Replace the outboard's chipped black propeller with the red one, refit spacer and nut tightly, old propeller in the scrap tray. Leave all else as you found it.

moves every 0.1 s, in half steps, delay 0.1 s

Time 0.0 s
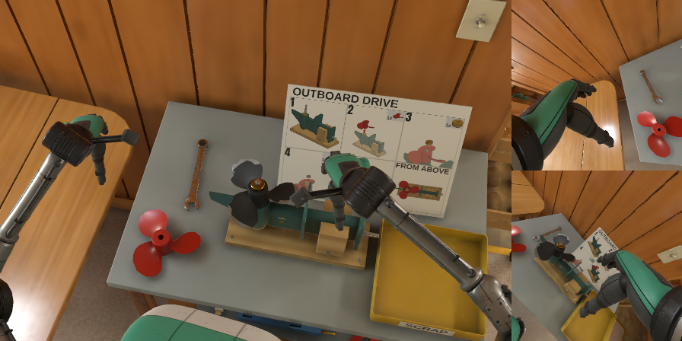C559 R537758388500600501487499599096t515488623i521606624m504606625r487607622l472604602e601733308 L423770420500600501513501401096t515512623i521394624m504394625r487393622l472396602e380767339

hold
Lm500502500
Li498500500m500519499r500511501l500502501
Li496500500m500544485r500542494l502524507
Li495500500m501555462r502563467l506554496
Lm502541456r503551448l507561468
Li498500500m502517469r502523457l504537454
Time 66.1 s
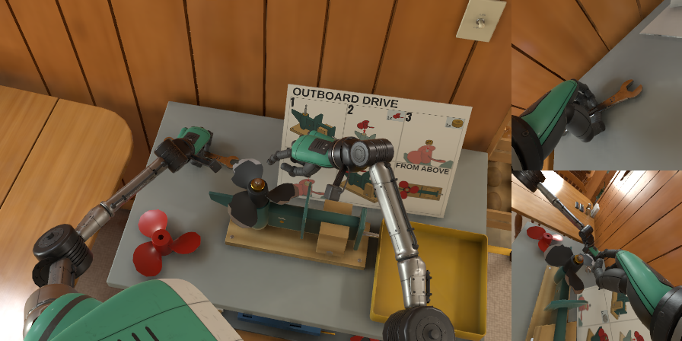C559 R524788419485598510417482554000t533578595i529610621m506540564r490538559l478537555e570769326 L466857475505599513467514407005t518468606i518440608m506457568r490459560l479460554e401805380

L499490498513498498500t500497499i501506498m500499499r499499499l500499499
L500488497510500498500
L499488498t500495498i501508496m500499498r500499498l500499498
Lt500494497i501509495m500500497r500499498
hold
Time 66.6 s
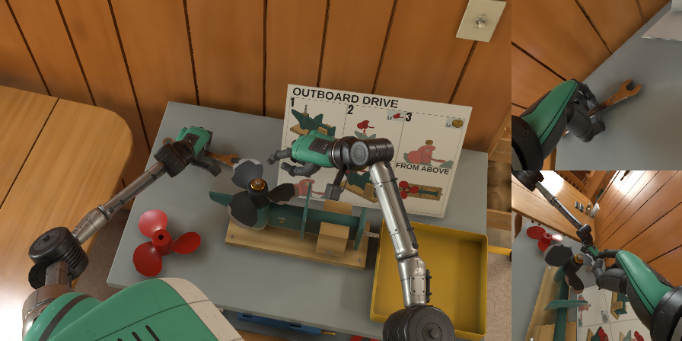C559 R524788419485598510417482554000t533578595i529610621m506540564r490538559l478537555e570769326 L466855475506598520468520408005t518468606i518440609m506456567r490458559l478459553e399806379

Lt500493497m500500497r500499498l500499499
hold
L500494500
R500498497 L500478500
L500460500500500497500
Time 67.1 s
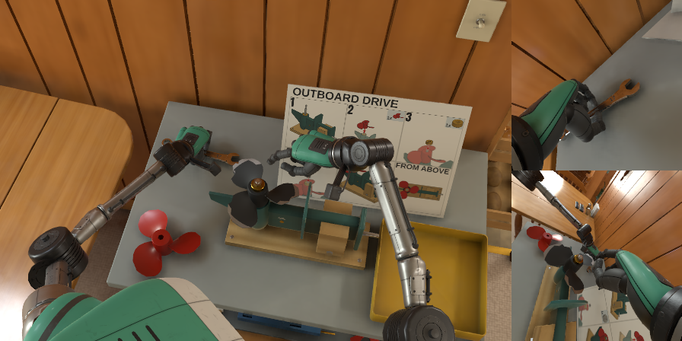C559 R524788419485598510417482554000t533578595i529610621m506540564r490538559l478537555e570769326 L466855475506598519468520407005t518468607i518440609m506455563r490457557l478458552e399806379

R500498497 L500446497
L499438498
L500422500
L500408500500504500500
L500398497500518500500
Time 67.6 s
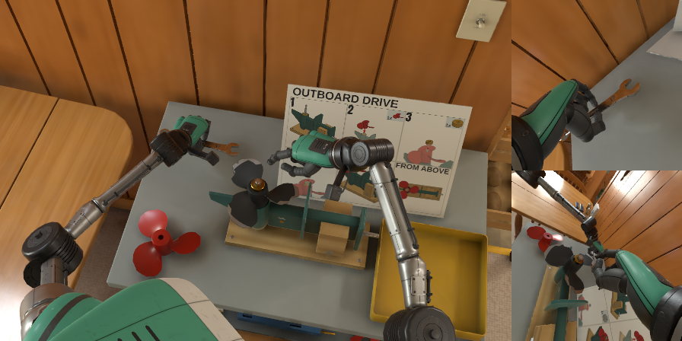C559 R524788419485598510417482554000t533578595i529610621m506540564r490538559l478537555e570769326 L466841475507598520468521408005t518468607i518440609m506455563r490457557l478458552e396802380

L503396493500530500500
L506396484500536500500
L513398469500540500500e481460511
L519406455500540500500e480464507
L526416440499538498500
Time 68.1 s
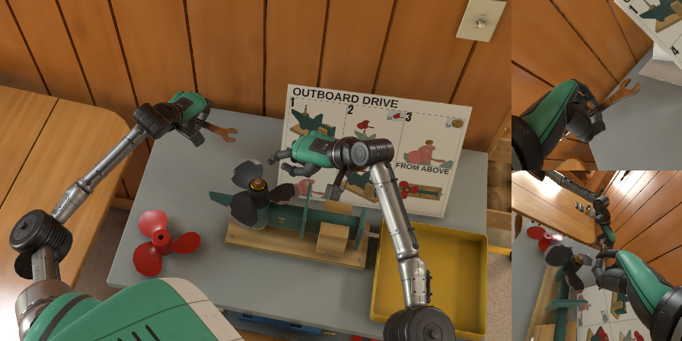C559 R524788419485598510417482554000t533578595i529610621m506540564r490538559l478537555e570769326 L467815472512598518447522418005t518468607i518440609m506455563r490457557l478458552e392793383

L533428428499538498500
L535438424499538498500
L539452426500534500500
L539468434499528498500
L539490444499518498500
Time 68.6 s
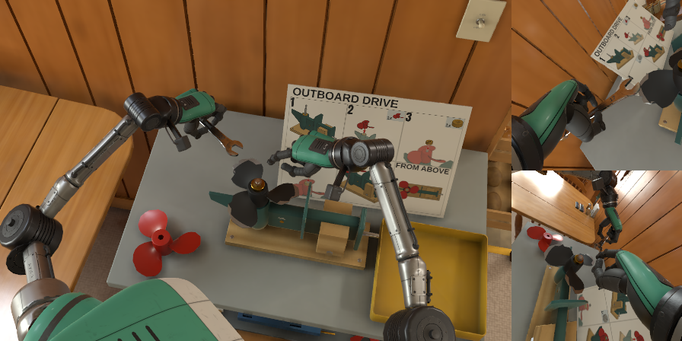C559 R524788419485598510417482554000t533578595i529610621m506540564r490538559l478537555e570769326 L476797454517597514423523440005t518468607i518440609m506455563r490457557l478458552e389788383

L535506456t499494497i502510495r500500499l500500499
L528514470
L521514481
L510508490
hold
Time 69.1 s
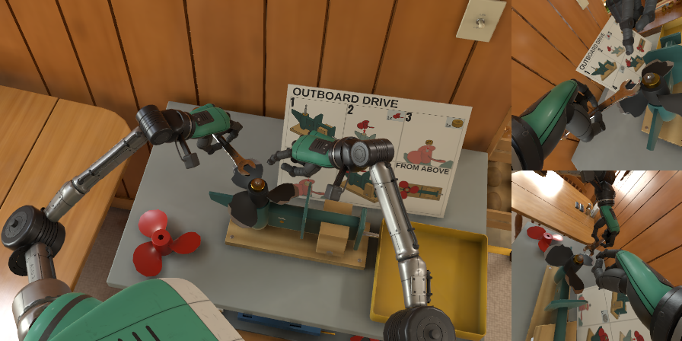C559 R524788419485598510417482554000t533578595i529610621m506540564r490538559l478537555e570769326 L484798444519597512419523446005t518468607i518441609m506455563r490457556l478458551e390790383

hold
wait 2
L500500497498502501500
L504502495498506501500
L506502491497510500500
L506502491497508500500
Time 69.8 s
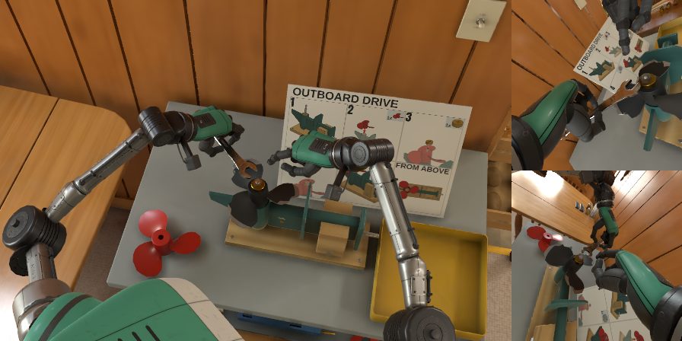C559 R524788419485598510417482554000t533578595i529610621m506540564r490538559l478537555e570769326 L484799443519598511418522447005t518468607i518441609m506455563r490457556l478458551e390790383

L504504492
L505504494
L505504494
L505504494502500499500
L504502495504500495500
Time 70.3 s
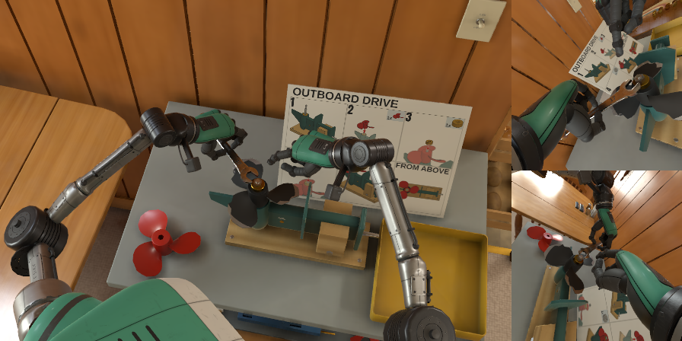C559 R524788419485598510417482554000t533578595i529610621m506540564r490538559l478537555e570769326 L486800442519598509416521450005t518468607i518441609m506455563r490457556l478458551e391791383

L502500496
L502498499500500500500
L503500498495500506500
L505498497494500509500t498494497i502510494
L505498497
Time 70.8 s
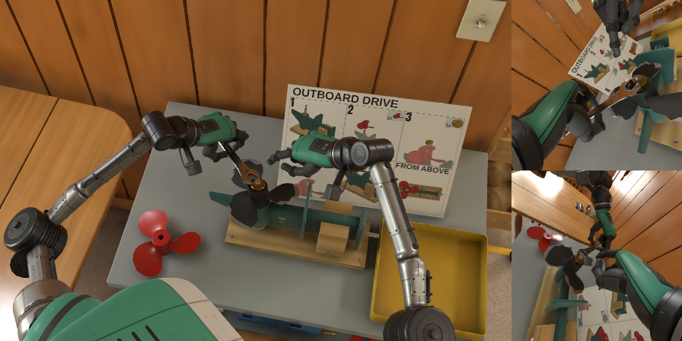C559 R524788419485598510417482554000t533578595i529610621m506540564r490538559l478537555e570769326 L487801441520598509416522450005t518468607i518441609m506455563r490457556l478458551e391792383

L502498496502500499500
R499498498 L501498494504500495500
L500498493502498496500
L503498493
L506498498500504500500
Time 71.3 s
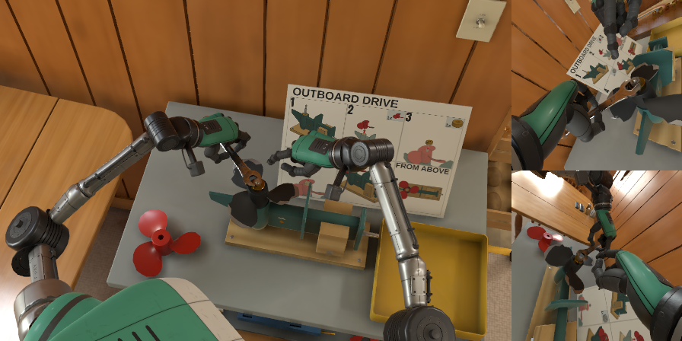C559 R524788419485598510417482554000t533578595i529610621m506540564r490538559l478537555e570769326 L487801440520598510416522450005t518468607i518441609m506455563r490457556l478458551e391792383

L509498499
L504498495500498500500
L500498493
L504498495500502500500
L508498497
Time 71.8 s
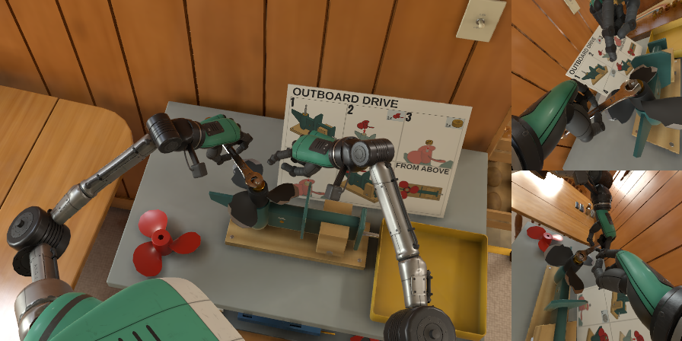C559 R524788419485598510417482554000t533578595i529610621m506540564r490538559l478537555e570769326 L489801439520598510417522449005t517468607i518441609m506455563r490457556l478458551e392792383

L505498497500500500500
hold
L499500496
L500498497
hold
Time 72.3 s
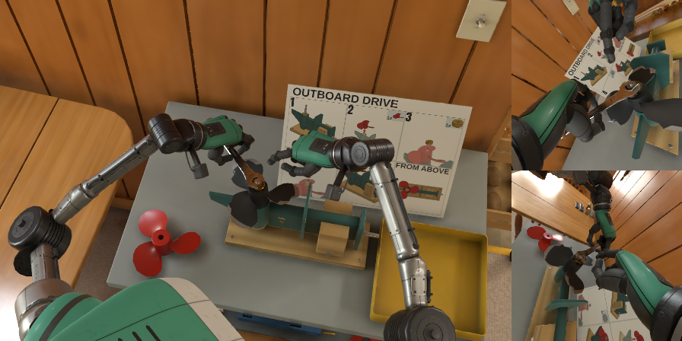C559 R524788419485598510417482554000t533578595i529610621m506540564r490538559l478537555e570769326 L490801438520598509416522450005t517468607i518441609m506455563r490457556l478458551e392792384

hold
hold
R488508489
R475518478
R467526470
R468526469
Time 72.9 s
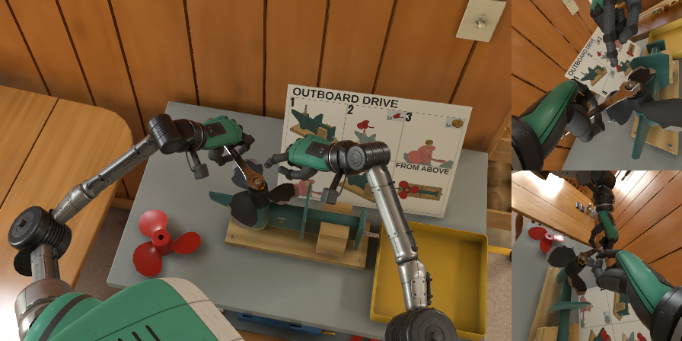C559 R521790417485598510417482554000t533578595i529610621m506540564r490538559l478537555e572770325 L490801438520598509416522450005t517468607i518441609m506455563r490457556l478458551e392792384

R470528472
R478526479
R486524488
R494520495
R499516498
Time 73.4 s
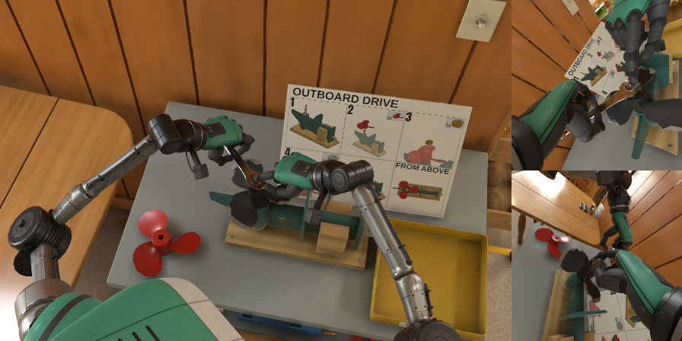C559 R515797411485598510417482554000t533578595i529610621m506540564r490538559l478537555e574774321 L490801438520598509416522450005t517468607i518441609m506455563r490457556l478458551e392792384

R499514498
R500512497
R502512499
R502514499
R502516499i500497501
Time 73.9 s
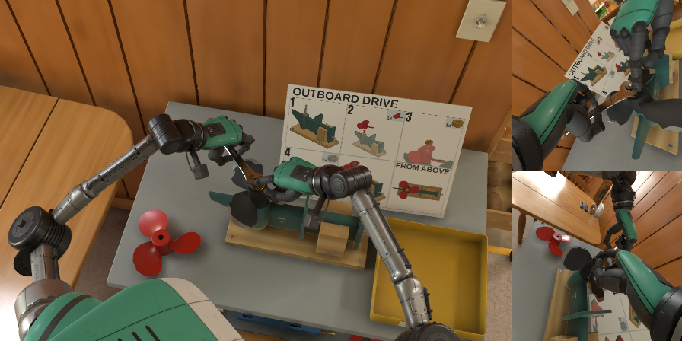C559 R515800411485598510418482554000t533578595i529612620m506540564r490538559l478537555e575776320 L490801438520598509416522450005t517468607i518441609m506455563r490457556l478458551e392792384

Ri499496502
R499514498i499495502
hold
Ri499493503
hold
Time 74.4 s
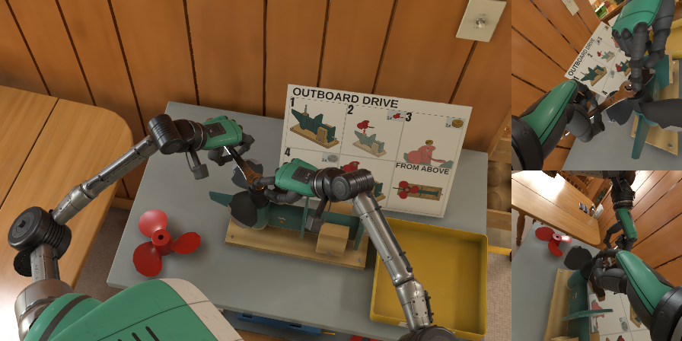C559 R515801411483598511418480553000t533578595i529614619m506540564r490538559l478537555e575777320 L490801438520598509416522450005t517468607i518441609m506455563r490457556l478458551e392792384

Ri499492503
R500510500i499491503
R500506500i499490504
R500498500e498486504
R500492500i499490504e499482506
R502488499i499490503
R502492499 L500500500
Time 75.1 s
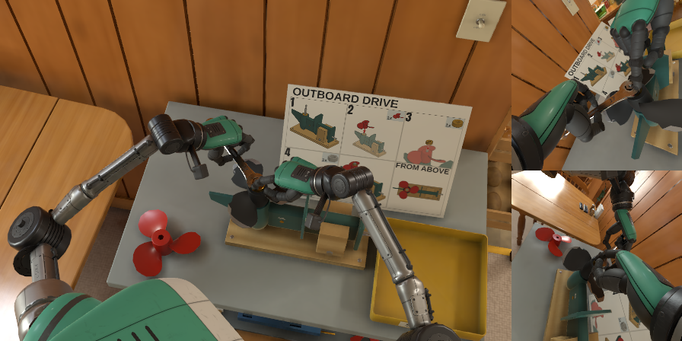C559 R515799411484598510418481554000t533578595i528608622m506540564r490538559l478537555e575776320 L490801438520598509416522450005t517468607i518441609m506455563r490457556l478458551e392792384

hold
Ri500497501
hold
Ri500499500
R499496498 Li502510493
R499494498i500501500
R497498500i501506499
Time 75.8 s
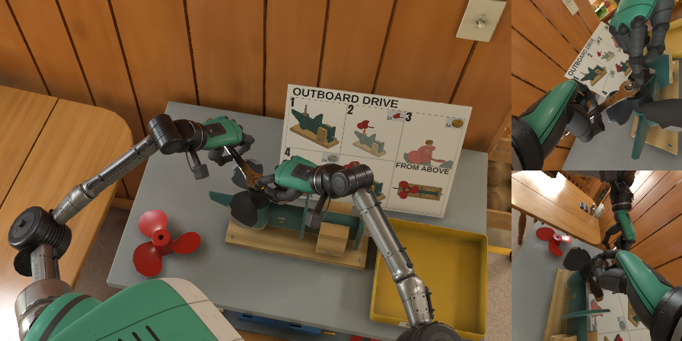C559 R515798411485598510417482554000t533578595i528602624m506540564r490538559l478537555e575775320 L490801438520598509416522450005t517468607i518441609m506455563r490457556l478458551e392792384

R500506500i501507498
R502512499
R502512499
R500512497
R500514497
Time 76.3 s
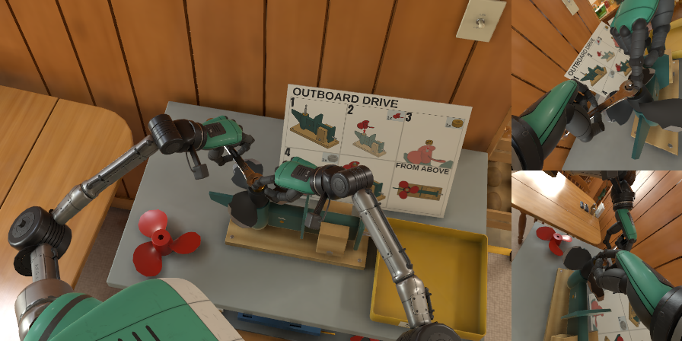C559 R515800411485598510417482554000t533578595i529610621m506540564r490538559l478537555e575775320 L490801438520598509416522450005t517468607i518441609m506455563r490457556l478458551e392792384

R500514497
hold
hold
R500510500i500496501
hold
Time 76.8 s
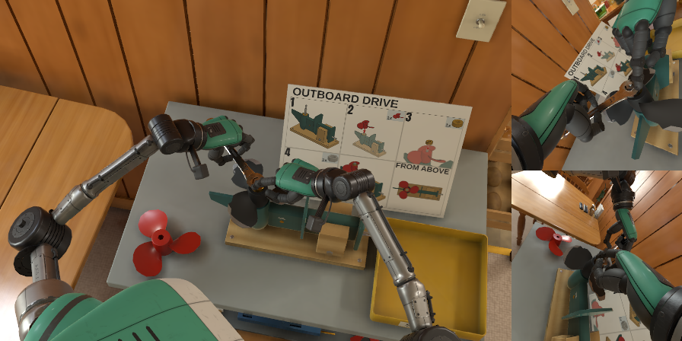C559 R516801410484598511418480553000t533578595i529612620m506540564r490538559l478537555e576776319 L490801438520598509416522450005t517468607i518441609m506455563r490457556l478458551e392792384

Ri499496502
hold
R500512500
R500514500i500494502
hold
Ri500493503
hold
Ri499493503
Ri499492503 L500500500t500496498i502508495
Lt500499499i501503498
Ri499492503 L500500500500500503500t500501500i500499500
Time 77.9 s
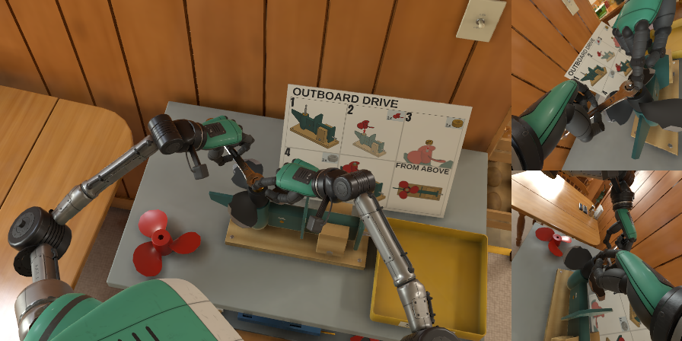C559 R516800410483598511418480553000t533578595i529612621m506540564r490538559l478537555e576777319 L490801438520598509416522450005t517468607i518441609m506455563r490457556l478458551e392792384

L501504502495494511500t500502500
Ri499491503 L497508507492486520500t500503500i499498500
L488510521490488524500t500503500i499497500
Ri500490503 L478510538487496524500t500505500i499492500m500500502r500501501l500501501
L470506548490500514500t500503500i499494499m500501506r500501502l501503503
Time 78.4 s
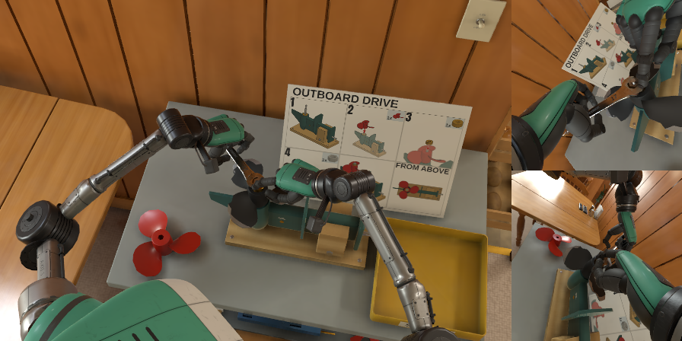C559 R515800410483598511418479553000t533578595i528612621m506540564r490538559l478537555e576777319 L488802440506600504418507444010t517471607i518437609m506455563r490457556l478458551e397790386

L471502545t501501500i500497499r500502506l500501504e502484506
Ri499490503 L479500529m500500506r500501504l501502504
Lm500500506l501501505
R502516499i499490503 Lr500502503l501501504
Lr500502503
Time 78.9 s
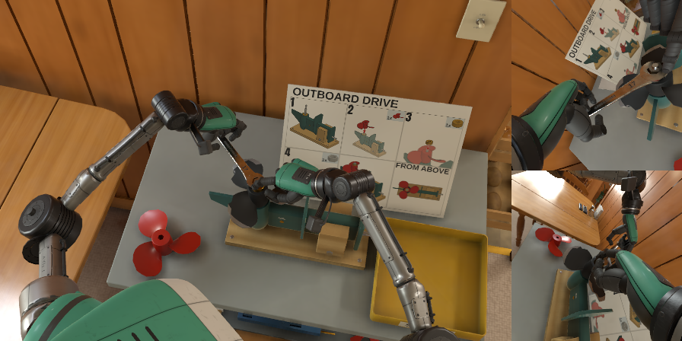C559 R515800410483598511418479553000t533578595i529611621m506540564r490538559l478537555e576777319 L483803447502600501417502444014t517473607i517433608m506456572r490459561l479461557e399787388

Ri500489504 Lr500501503l500500502
hold
Lr500499502
L501502504
Lm500500501
Ri499488504
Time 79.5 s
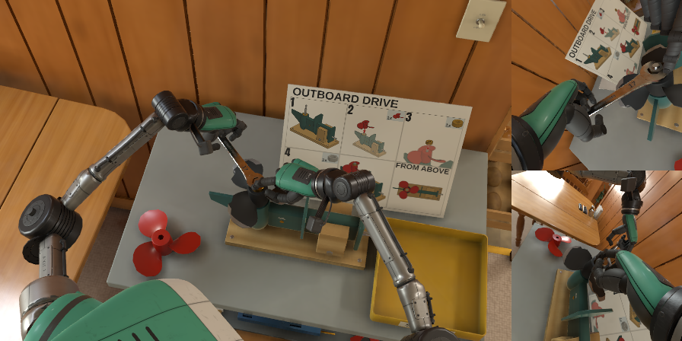C559 R515800410483598511418479553000t533578595i529611621m506540564r490538559l478537555e576777319 L483803448502600501417502444014t518473607i517433608m506457574r490460566l479461559e399787388

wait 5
Ri499488504
hold
Ri500487504
hold
hold
hold
R502516499 L495500496500494500500
L490500492500488500500
L486500490500484500500
Ri499487503 L485500489500484500500
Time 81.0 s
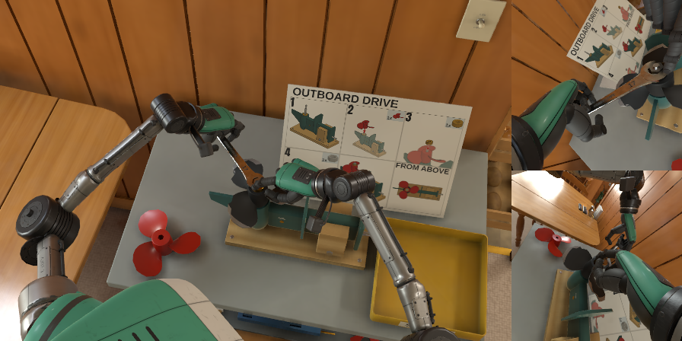C559 R515800410483598511418479554000t533578595i529610621m506540564r490538559l478537555e576777319 L481803447502600502420503439014t518473607i517433608m506457575r490460566l479461560e397787387

R503516498 L484500487500482500500i500501499
R505516497 L481502484498478501500
L478502479498474501500i501505498
R505514497 L474500474500472500500i501508498
R507514495 L472500471500468500500i501510497
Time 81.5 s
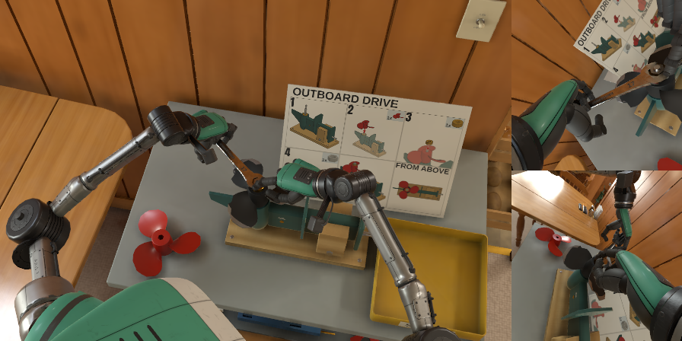C559 R516801410482598511418479553000t533578595i529611621m506540564r490538559l478537555e576777319 L478803443502600502433502425017t518473607i517427609m506457575r490460566l479461560e392787386

R508514497i498486504 L471500466500466500500i501511497
R508516497 L474500462500464500500i501512497
R508516497i498485505 L477500460500462500500i501510497
L482500464498466501500i501508497
R504516499 L488500469500472503500
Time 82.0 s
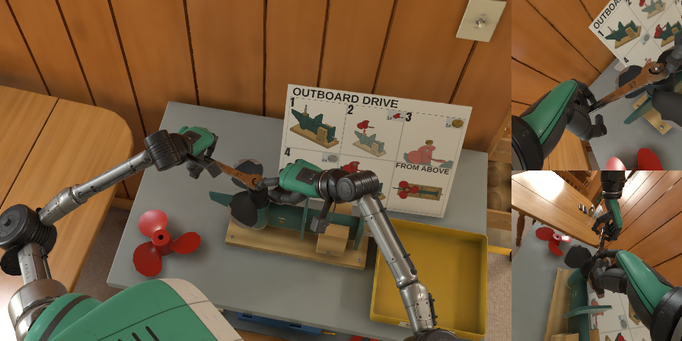C559 R517800410483598512418479553000t533578595i529609622m506540564r490538559l478537555e576777318 L471803434502600503460503409012t518473607i518437607m506457575r490460566l479461560e386788383

R506518501i499488504 L492500474500474503500i500502499
R506518501i499489503 L496500476500478500500i500499500
R506518501 L508498487500490500500
Ri498489503 L523498498503502500500i499497501
Ri498489503 L539500500510506498500i499497501
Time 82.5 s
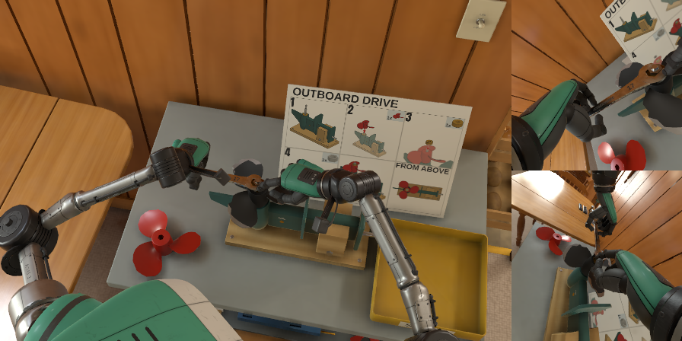C559 R518800410483598511418479553000t533578595i529609622m506540564r490538559l478537555e576777318 L472802428501600504475504403011t518473607i518438606m506457575r490460566l479461560e388788383

Ri498489503 L546500492518504495500i499496501
Ri497490503 L541500488524502493500e511506502
L532498490523500494500i500498501
Ri497490503 L518498497514500495500
hold
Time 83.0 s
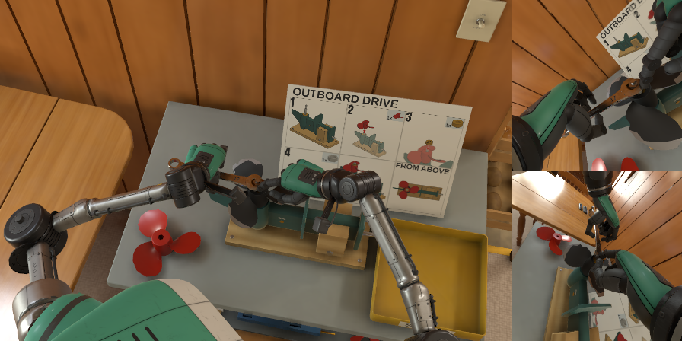C559 R518800410483598511418479553000t533578595i529609622m506540564r490538559l478537555e576777318 L480802426505598519474520406013t518473607i517434607m506457575r490460566l479461560e391790384

Ri497490502
L500502503500500500500
Lt500497500i500503500
L501502502t500495499i500505500
Ri497489503 Li500505500
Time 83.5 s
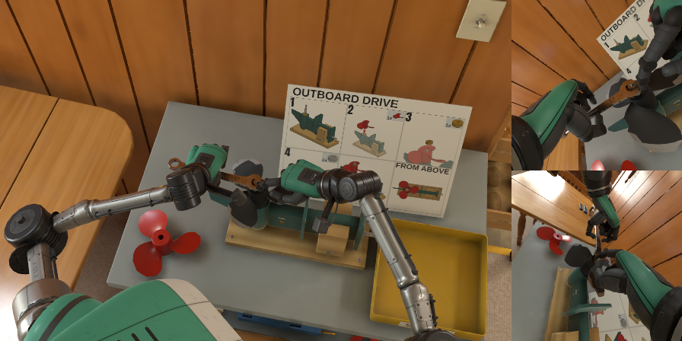C559 R518800410483598511418479553000t533578595i529609621m506540564r490538559l478537555e576777318 L481802427506598520474521406011t518472607i518435608m506457575r490460566l479461560e391790384

Ri497490503 Lt500501500i501505500
Li501505500
Ri497490504 Li501505500
Li500503500
Ri497489504 Lt500497499i500501499m500500499
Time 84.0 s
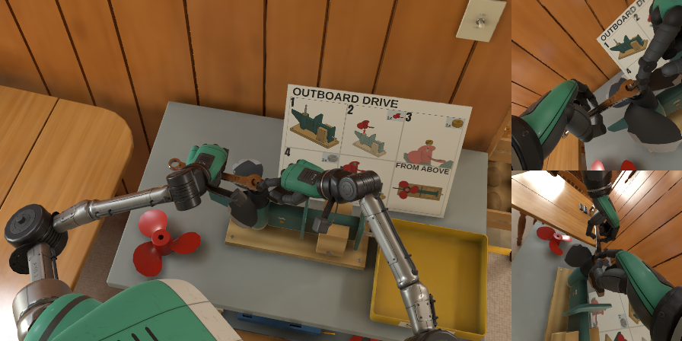C559 R518800410483598511418479553000t533578595i529610621m506540564r490538559l478537555e576777318 L481802427506598520474521406008t517472607i519442608m506457575r490460566l479461560e391790384

Lt500494498i500503498m500500497r500500498l500499498
Lt501493497i501505496r500500497l501500497
Ri497490503 Lt500495498i501505497m500500497l501499497
Lt500495498i501507497m500500497r500500497l501499497
Lm500500497r500500497
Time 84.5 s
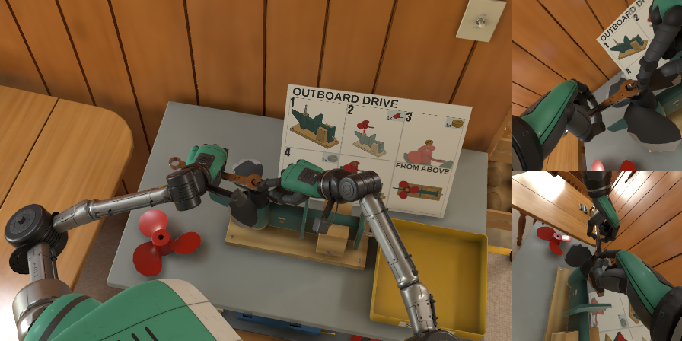C559 R518800410483598511418479553000t533578595i529609622m506540564r490538559l478537555e576777318 L481802426506598520473521406005t518468606i518441608m507456571r490460563l479460557e391790384

Lm500500497l500500498
Lm500500497r500500497l500500498
hold
Lm500500497r500499497l500499498
hold
Ri497490502 L499504506m500500497r499499498l500499498
hold
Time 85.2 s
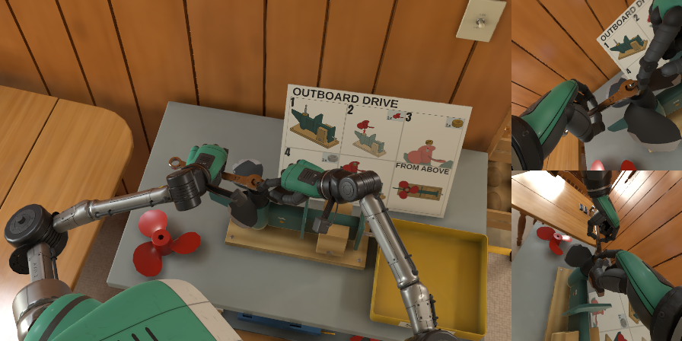C559 R518800410483598511418479553000t533578595i529610621m506540564r490538559l478537555e576777318 L481802427506598520473521406005t517468607i518441608m507456564r490459557l479459552e391790384

hold
Lm500499499r500498499
hold
R504512502
R504506502i497490504
R504496502
R504484502i498489504
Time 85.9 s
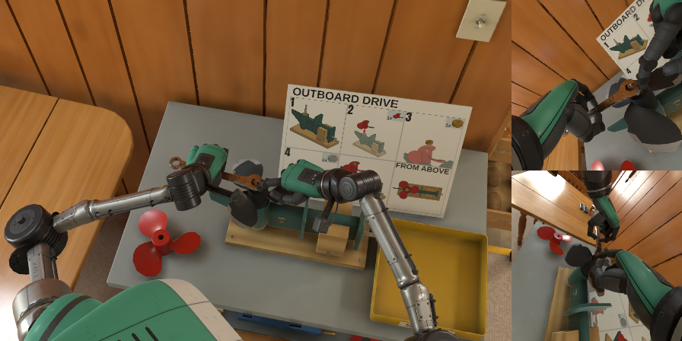C559 R518800410483598511418480553000t533578595i528609622m506540564r490538559l478537555e576777318 L481802427506598520473521406005t517468607i518441608m507455563r490457556l478459551e391790384

R502472503i499492502 L497500502
R498460501i501500500 L494498502
R497454500i502508498 L489496498
R499452498i502509497e497472507 L484496499
R500458500e498474504 L480496499
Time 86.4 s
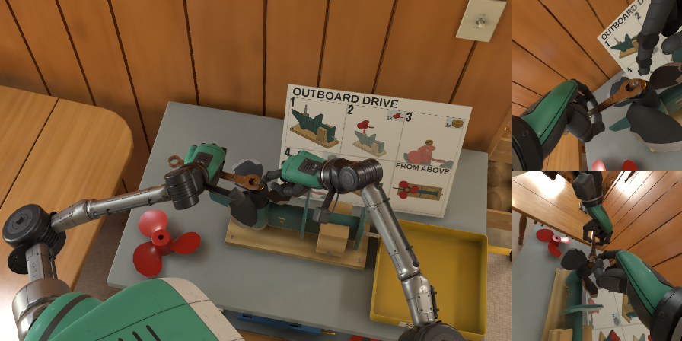C559 R518791410485598510417482553000t533578595i528605623m506540564r490538559l478537555e576773320 L479802427506598520473521406005t517468607i518441609m507455563r490457556l478459551e390790384

R500468500i501503499 L478494501
R500480500 L473486500
L468474500
L470472499
R499500498 L480480499
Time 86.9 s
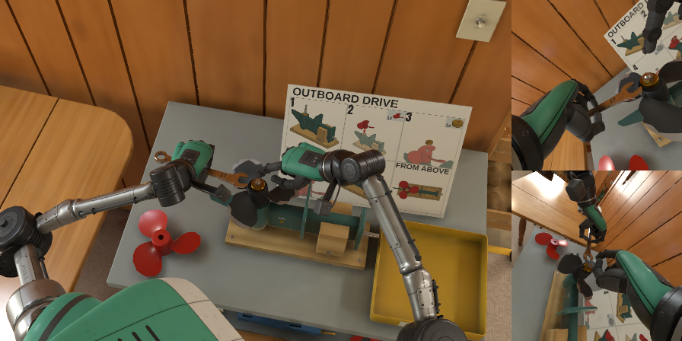C559 R518785410485598510417482554000t533578595i529610622m506540564r490538559l478537555e575769321 L472799427506598520474521406005t518468606i518441609m507455563r490457556l478459551e384788381

L493490500t500499499i502506496
L498496501m500500502r500500502l500500501
hold
Lm500500503r500501502l501501502
hold
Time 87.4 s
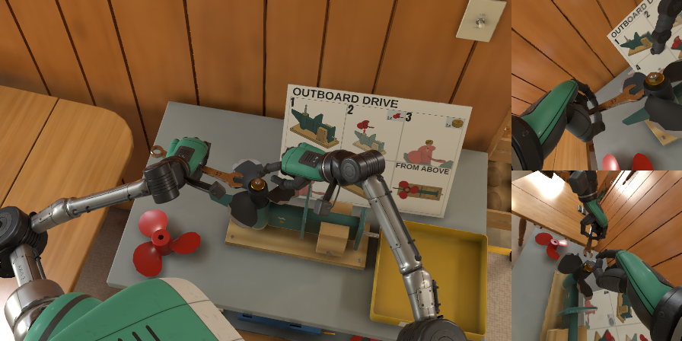C559 R518786410485598510417482554000t533578595i529610622m506540564r490538559l478537555e575769321 L471797427506598520474521406005t518468606i519441609m507455564r490457557l478459552e382786381

hold
hold
L499496496
hold
L499496496
hold
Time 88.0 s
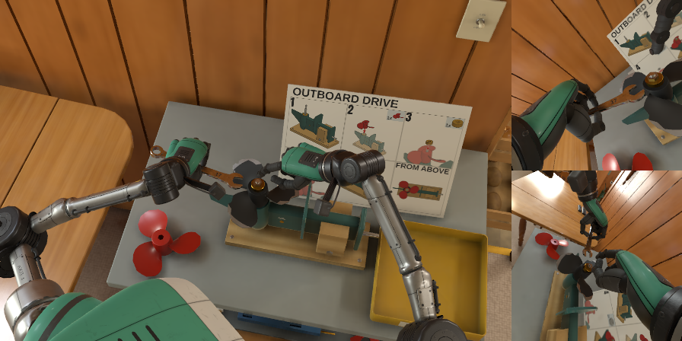C559 R518786410485598510417482554000t533578595i529610622m506540564r490538559l478537555e575769321 L471797427506598520474521406005t518468606i519441609m507455566r490458558l479460553e382786381

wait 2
Rt500498503i499500500m500500501
Rt498483517i498499501m500498514
Rt493456529i496497502m499513543r500500502l500500501
Rt487431527i496496502m500547557r500501505l501501503
Rt486432513i497497502m501558544
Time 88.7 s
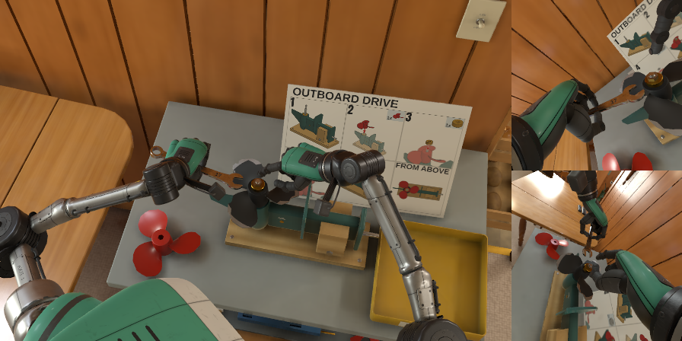C559 R518786410485598510417482554000t531561612i527609623m506538582r490538559l478537555e575769321 L471797427506598520474521406005t518468606i519441609m507455566r490458558l479460553e382786381

Rt488450500m501548518r500501504
Rm501527501l500500501
Rm500514499r500501501l500500501
Rr500501501
Rt500502501i500497501m500499500l500501502
